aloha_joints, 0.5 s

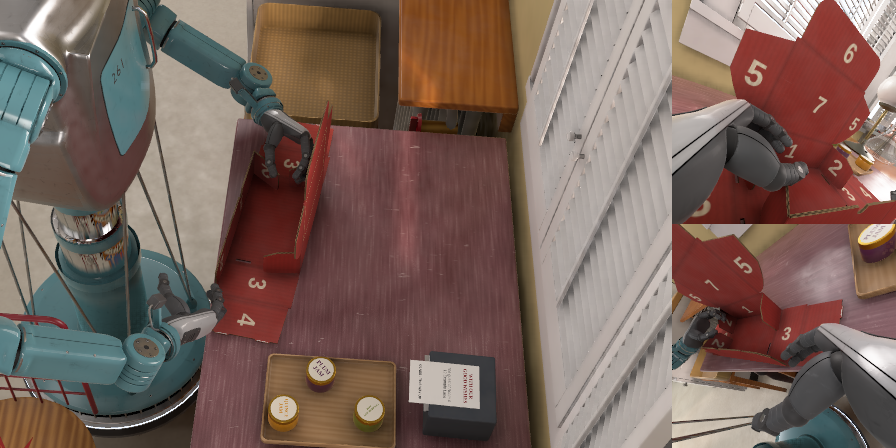R joints -18 51 -16 96 118 -47 1, 254 -221 841, -32 91 -26, 85 16 -49, 78, tips 15 0 124, 21 93 125, 4 93 125. L joints -2 14 -17 78 118 -42 -42, 381 52 839, -2 -97 -26, -98 7 -17, 29, tips 22 -28 124, 21 -72 125, 5 -73 126. Torso joints 381. Base. Camera 513 -1057 2224, -1 59 -81, 99 11 6
[-0.028, 0.251, -0.301, 1.364, 2.062, -0.736, -0.742, 0.30, 0.022, -0.028, 0.124, 0.021, -0.072, 0.125, 0.005, -0.073, 0.126, -0.320, 0.898, -0.288, 1.681, 2.061, -0.819, 0.018, 0.82, 0.015, 0.000, 0.124, 0.021, 0.093, 0.125, 0.004, 0.093, 0.125, 0.381, 0.000, 0.000, 0.000]

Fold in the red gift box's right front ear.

[-0.027, 0.242, -0.296, 1.333, 2.071, -0.754, -0.760, 0.36, 0.015, -0.023, 0.124, 0.021, -0.072, 0.125, 0.004, -0.072, 0.126, -0.196, 0.833, -0.431, 1.670, 1.962, -0.743, 0.107, 0.75, 0.014, 0.003, 0.124, 0.021, 0.091, 0.126, 0.004, 0.090, 0.125, 0.380, 0.000, 0.000, 0.000]
